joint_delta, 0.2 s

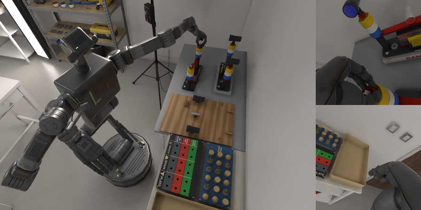R joints 98 64 -48 115 -95 109 -134, 382 -305 449, 0 0 -100, 100 0 0, 96, tips 15 -12 123, 21 106 124, 4 106 125, -13 107 122, -28 104 102. L joints 110 46 102 50 -85 -58 -61, 308 833 227, 0 0 -100, -73 -68 0, 8, tips 25 -36 123, 23 -57 124, 4 -61 125, -10 -41 58, -21 -40 53. Torso joints 380. Base. Camera 743 -406 1126, -36 50 -79, 84 53 -5

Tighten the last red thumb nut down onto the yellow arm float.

R501499500500500501500500 L513534510457492461438492t485480491i499509497m502514494r500499498l500499498 B500500499
